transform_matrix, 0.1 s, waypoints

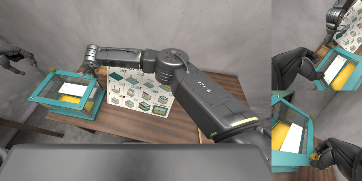R 505 250 219, 2 0 -100, 65 76 1, 18, tips 13 22 105, 19 53 105, 5 53 105, -9 36 47, -18 35 43. L 392 409 387, 1 0 -100, -91 42 0, 34, tips 13 -16 105, 20 -62 105, 5 -63 105, -8 -34 56, -19 -34 49. Base. Head 0 58. Camera 122 4 667, 52 0 -85, 0 -100 0
right matrix: -0.762 0.647 0.019 0.505 0.647 0.762 -0.003 0.250 -0.017 0.010 -1.000 0.219; gripper: 0.018; thumb: 0.013 0.022 0.105; index: 0.019 0.053 0.105; middle: 0.005 0.053 0.105; ring: -0.009 0.036 0.047; little: -0.018 0.035 0.043
left matrix: -0.417 -0.909 0.006 0.392 -0.909 0.417 0.003 0.409 -0.006 -0.004 -1.000 0.387; gripper: 0.034; thumb: 0.013 -0.016 0.105; index: 0.020 -0.062 0.105; middle: 0.005 -0.063 0.105; ring: -0.008 -0.034 0.056; little: -0.019 -0.034 0.049
base: 0.000 0.000 0.000
head: 0.000 1.018

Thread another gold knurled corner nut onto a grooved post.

right matrix: -0.758 0.652 0.006 0.504 0.652 0.758 -0.003 0.249 -0.006 0.002 -1.000 0.220; gripper: 0.004; thumb: 0.014 0.034 0.102; index: 0.018 0.046 0.103; middle: 0.005 0.049 0.104; ring: -0.009 0.036 0.046
left matrix: -0.417 -0.909 0.007 0.392 -0.909 0.417 0.005 0.409 -0.007 -0.004 -1.000 0.387; little: -0.018 -0.034 0.048
head: -0.005 1.011
